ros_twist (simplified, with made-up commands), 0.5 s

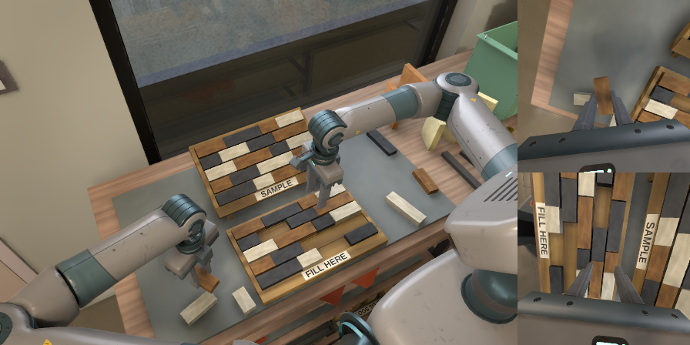R 515 -69 91, 1 0 -100, 100 -5 1, 52. L 446 306 86, 0 1 -100, 50 -87 0, 33. Base. Camera 13 346 957, 58 -28 -77, -45 -89 -2

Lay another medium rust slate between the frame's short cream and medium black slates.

right_twist: {linear: {x: -0.042, y: -0.230, z: 0.000}, angular: {x: 0.01, y: 0.00, z: -0.06}}
right_gripper: {position: 0.103}
left_twist: {linear: {x: -0.041, y: -0.221, z: 0.000}, angular: {x: 0.01, y: -0.01, z: 0.62}}
left_gripper: {position: 0.000}
cmd_vel: {linear: {x: 0.000, y: 0.000}, angular: {z: 0.000}}
